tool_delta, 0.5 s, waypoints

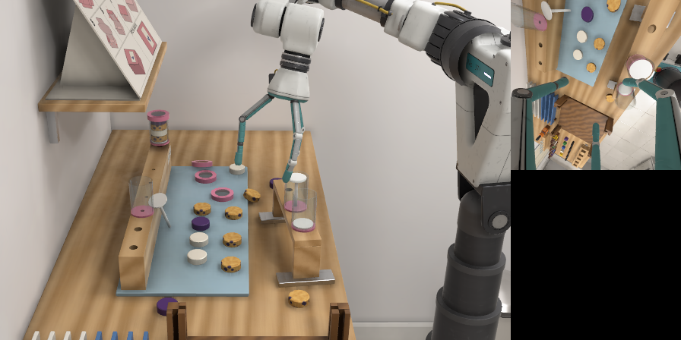R 41 631 1321, -20 95 -25, 97 16 -16, 122, tips 0 -68 200, 58 34 200, -58 34 200. Base. Camera 868, 1 43 90, 100 -1 0

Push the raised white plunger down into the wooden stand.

R500500500500500500553t500472500i525514500m475514500 B500500500
